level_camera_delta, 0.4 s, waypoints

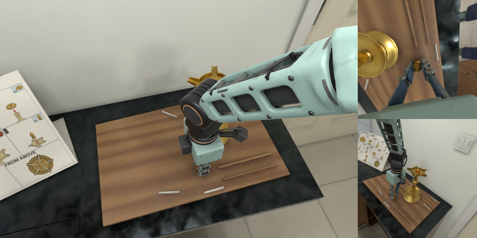R 28 612 250, -1 100 1, 28 1 -96, 24. Base. Camera 657, -4 83 55, 100 5 0

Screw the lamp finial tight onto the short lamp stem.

R500361501501456500487 B500500500
